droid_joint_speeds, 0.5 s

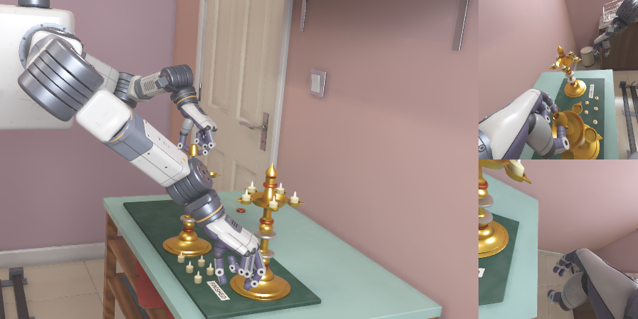R joints 79 98 -119 116 24 -40 87, 378 -521 933, 0 0 -100, 86 -50 0, 34, tips 15 22 124, 24 71 125, 6 72 126, -10 40 66, -21 39 60. L joints 61 24 -70 112 58 -69 36, 442 -75 1071, -18 -14 -97, -65 76 1, 14, tips 18 -26 107, 18 -65 109, 7 -45 63, -10 -43 56, -22 -42 51. Torso joints 825. Base. Camera -83 -1474 1440, 41 88 -24, 91 -40 8

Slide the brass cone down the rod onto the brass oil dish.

[0.00, 0.00, 0.00, 0.00, 0.01, 0.00, -0.01, 0.65, 0.000, 0.000, 0.000, 0.000, 0.000, 0.000, 0.000, 0.000, 0.000, 0.000, 0.000, 0.000, 0.000, 0.000, 0.000, -0.08, 0.02, -0.09, -0.05, -0.09, 0.13, -0.03, 1.00, 0.000, 0.000, 0.000, 0.000, 0.000, 0.000, 0.000, 0.000, 0.000, 0.000, 0.000, 0.000, 0.000, 0.000, 0.000, -0.001, 0.000, 0.000, 0.000]
